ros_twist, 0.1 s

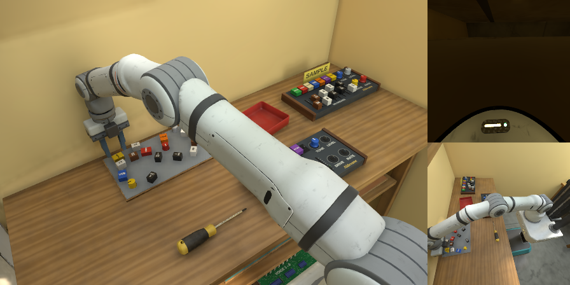R 783 150 902, 0 0 -100, 6 -100 0, 39. Base. Camera 3 267 1541, 65 -38 -66, -55 -83 -6

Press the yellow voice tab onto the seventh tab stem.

twist: {linear: {x: 0.000, y: 0.000, z: 0.000}, angular: {x: 0.00, y: 0.00, z: 0.00}}
gripper: {position: 0.039}
cmd_vel: {linear: {x: 0.000, y: 0.000}, angular: {z: 0.00}}
